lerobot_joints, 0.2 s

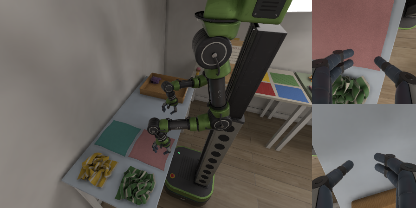R joints -36 -15 106 17 -112 40, 290 -55 919, 22 -1 -97, 97 -1 22, 40, tips 0 -29 146, 12 28 146, -12 28 146. L joints 17 -26 107 -11 -113 -19, 233 283 884, 12 0 -99, -99 1 -12, 40, tips 0 29 146, 12 -28 146, -12 -28 147. Torso joints 816. Base. Camera 70 789 1760, 27 -70 -66, -93 -36 0
{"right_j1.pos": -36.2, "right_j2.pos": -14.9, "right_j3.pos": 105.7, "right_j4.pos": 16.8, "right_j5.pos": -112.4, "right_j6.pos": 40.3, "right_grip.pos": 32, "right_thumb_x.pos": 0.0, "right_thumb_y.pos": -29.3, "right_thumb_z.pos": 145.7, "right_index_x.pos": 11.5, "right_index_y.pos": 27.6, "right_index_z.pos": 146.4, "right_middle_x.pos": -11.5, "right_middle_y.pos": 28.0, "right_middle_z.pos": 146.4, "left_j1.pos": 17.2, "left_j2.pos": -25.5, "left_j3.pos": 106.9, "left_j4.pos": -10.6, "left_j5.pos": -112.7, "left_j6.pos": -18.8, "left_grip.pos": 31, "left_thumb_x.pos": 0.0, "left_thumb_y.pos": 29.0, "left_thumb_z.pos": 145.8, "left_index_x.pos": 11.5, "left_index_y.pos": -27.7, "left_index_z.pos": 146.5, "left_middle_x.pos": -11.5, "left_middle_y.pos": -27.8, "left_middle_z.pos": 146.7, "t1.pos": 815.7, "forward.pos": 0.0, "left.pos": 0.0, "turn_left.pos": 0.0}

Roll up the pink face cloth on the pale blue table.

{"right_j1.pos": -45.6, "right_j2.pos": -10.0, "right_j3.pos": 99.0, "right_j4.pos": 23.4, "right_j5.pos": -110.4, "right_j6.pos": 49.7, "right_grip.pos": 32, "right_thumb_x.pos": 0.0, "right_thumb_y.pos": -29.3, "right_thumb_z.pos": 145.6, "right_index_x.pos": 11.5, "right_index_y.pos": 27.6, "right_index_z.pos": 146.3, "right_middle_x.pos": -11.5, "right_middle_y.pos": 28.1, "right_middle_z.pos": 146.4, "left_j1.pos": 19.8, "left_j2.pos": -24.7, "left_j3.pos": 105.2, "left_j4.pos": -12.4, "left_j5.pos": -112.3, "left_j6.pos": -21.5, "left_grip.pos": 31, "left_thumb_x.pos": 0.0, "left_thumb_y.pos": 29.3, "left_thumb_z.pos": 145.0, "left_index_x.pos": 11.5, "left_index_y.pos": -27.8, "left_index_z.pos": 146.4, "left_middle_x.pos": -11.5, "left_middle_y.pos": -28.3, "left_middle_z.pos": 146.0, "t1.pos": 815.7, "forward.pos": 0.0, "left.pos": 0.0, "turn_left.pos": 0.0}
